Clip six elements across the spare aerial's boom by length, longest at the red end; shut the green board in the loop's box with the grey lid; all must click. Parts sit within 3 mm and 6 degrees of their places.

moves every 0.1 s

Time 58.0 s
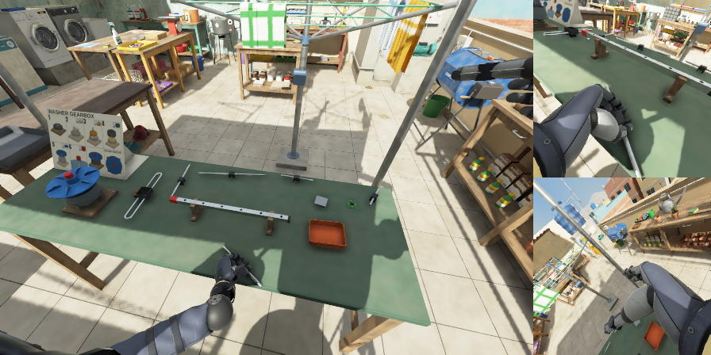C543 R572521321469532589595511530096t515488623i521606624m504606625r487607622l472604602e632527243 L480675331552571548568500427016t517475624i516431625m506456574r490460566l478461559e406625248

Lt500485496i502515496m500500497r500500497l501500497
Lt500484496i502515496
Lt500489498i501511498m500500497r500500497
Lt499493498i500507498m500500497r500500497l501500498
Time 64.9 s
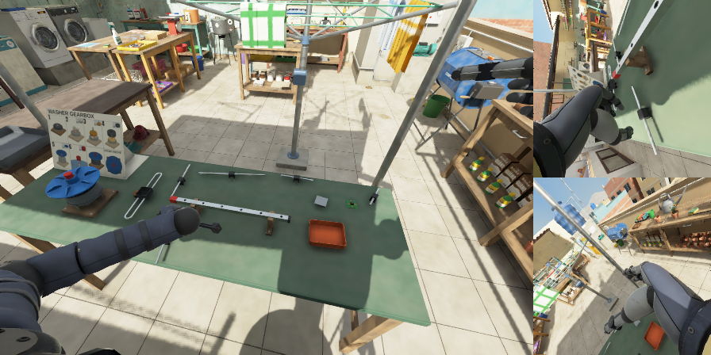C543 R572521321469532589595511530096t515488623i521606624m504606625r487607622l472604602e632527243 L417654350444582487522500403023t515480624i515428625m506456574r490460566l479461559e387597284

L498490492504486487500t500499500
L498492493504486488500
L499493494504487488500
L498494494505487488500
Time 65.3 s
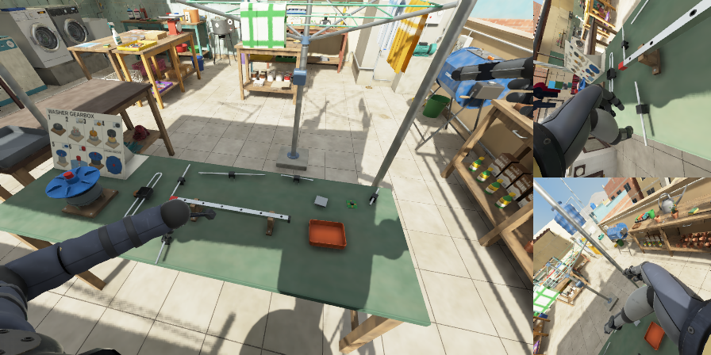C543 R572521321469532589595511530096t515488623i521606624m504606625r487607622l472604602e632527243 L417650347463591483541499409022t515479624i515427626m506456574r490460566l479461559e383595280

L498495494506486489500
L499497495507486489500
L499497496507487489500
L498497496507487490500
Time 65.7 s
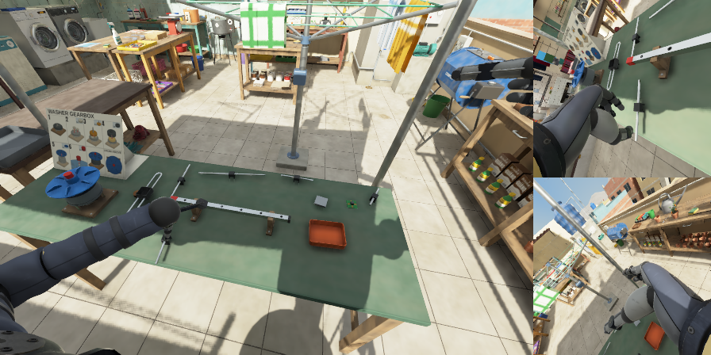C543 R572521321469532589595511530096t515488623i521606624m504606625r487607622l472604602e632527243 L417649345483598487558500419022t515479624i515427626m506456574r490460566l479461559e380594276

L498498496508487490500
L498499497509487490500e492494490
L497500498509487491500
L497501498510487491500
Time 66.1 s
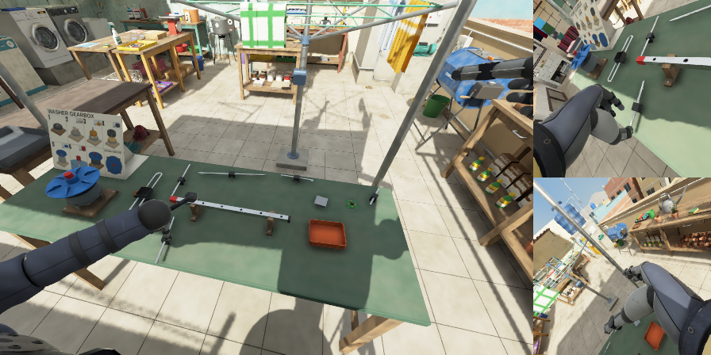C543 R572521321469532589595511530096t515488623i521606624m504606625r487607622l472604602e632527243 L417648344498600497573499432022t515479624i515427626m506456574r490460566l479461559e377592272

L497501498510487492500
L496501498510486492500
L495502498511486493500
L495504499512487493500
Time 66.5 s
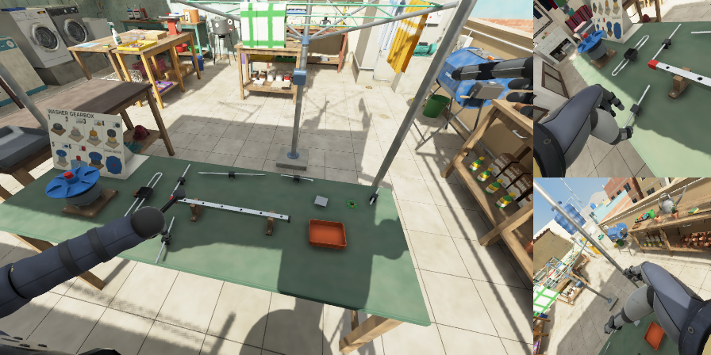C543 R572521321469532589595511530096t515488623i521606624m504606625r487607622l472604602e632527243 L415649344509599514585500448022t515479624i515427626m506456574r490460566l479461559e376592267

L495505499512487494500
L494505499512487495500
L493506498512487495500
L493507498512487495500e501506489
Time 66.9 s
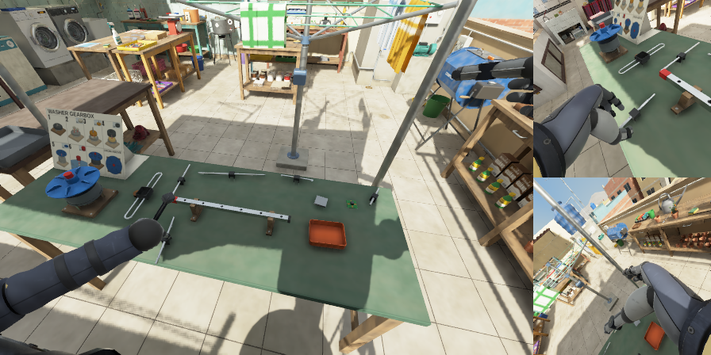C543 R572521321469532589595511530096t515488623i521606624m504606625r487607622l472604602e632527243 L413651344513593533594500465022t515479624i515427626m506456574r490460566l479461559e375594262

L492508498512487496500e504509490
L492510498513486497500e506512489
L491513497513486498500e508516487
L491515496513487499500
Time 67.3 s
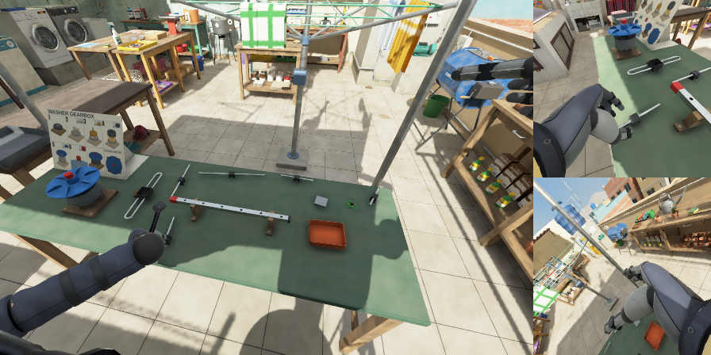C543 R572521321469532589595511530096t515488623i521606624m504606625r487607622l472604602e632527243 L409655344509585552599499484022t515479624i515427626m506456574r490460566l479461559e378599257

L492518497511489499500
L494520497509491499500e515521486
L496518499506494500500e515520488
L498514499e512515491
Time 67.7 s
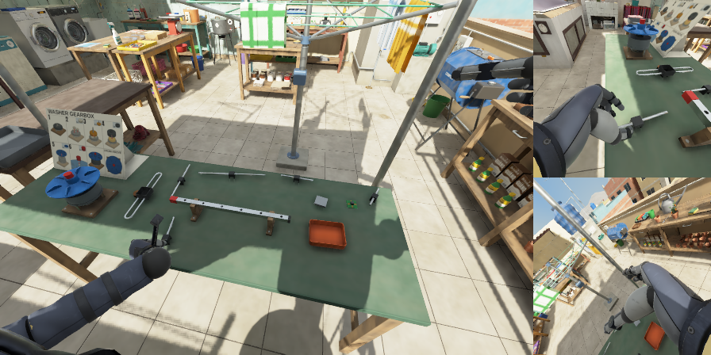C543 R572521321469532589595511530096t515488623i521606624m504606625r487607622l472604602e632527243 L406662344502577564600500498022t515479624i515427626m506456574r490460566l479461559e383607251

L500507500
L500502500
L500500500
hold
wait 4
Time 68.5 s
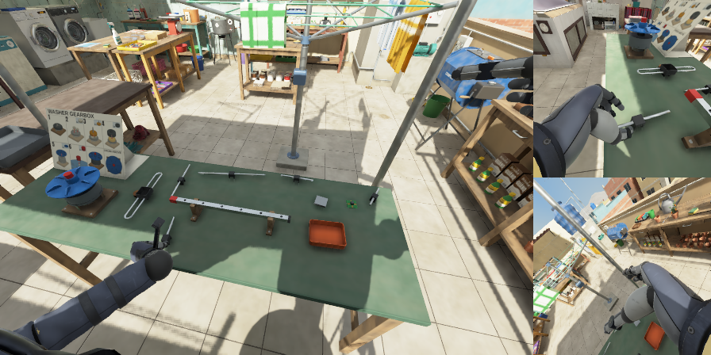C543 R572521321469532589595511530096t515488623i521606624m504606625r487607622l472604602e632527243 L406664343501577564600500498022t515479624i515427626m506456574r490460566l479461559e385609250

L501509513500499500500
L502517524501498500500t500496500i500505500
L501518524t500490500i500506500
L501514516t500496500i500506500
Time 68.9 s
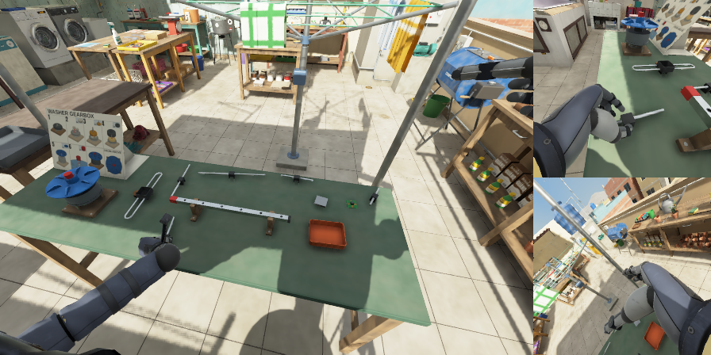C543 R572521321469533589595511529096t515488623i521606624m504606625r487607622l472604602e632527243 L406670352500576564600500500014t515473624i515432626m506456574r490460566l479461559e390614254

L500507508t500496500i500506500
Li500504499
L500500499t501487497i502514496m500500498r500500498l500500499
L500499499t502476492i504524491m500500497r500500497l501500497
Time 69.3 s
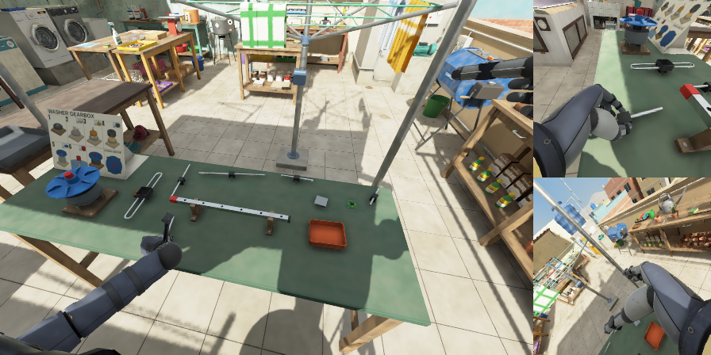C543 R572521321469532589595511530096t515488623i521606624m504606625r487607622l472604602e632527243 L407672353500576565600500500009t515471624i515437625m507456573r490460565l478461559e392615256

L500496500t503471489i505527489m500500497
L500490501t503473490i505525490m500500497r500500497l501499497
L502480502t502475491i504524491m500500497r500500497l501500498e493493504
L504470503t502477492i504522492m500500497l500500498
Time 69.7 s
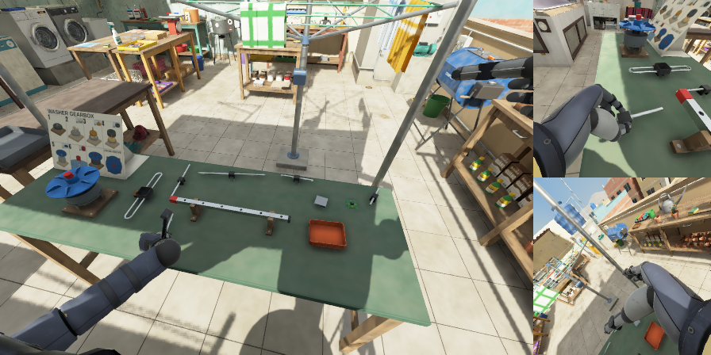C543 R572521321469532589595511530096t515488623i521606624m504606625r487607622l472604602e632527243 L407666353500576565600500500008t515470624i515437625m507456569r490460561l479461555e390614256

L510461508500501500500t502479493i503520493m500500497r500500497l500500498
L517457513499502500500t502482494i503517494m500500497l500500498
L525459518500503500500t501485495i502515495m500500497r500499497l500499498e506500523
L531465521500503500500t501487496i502513496m500500497l500499498
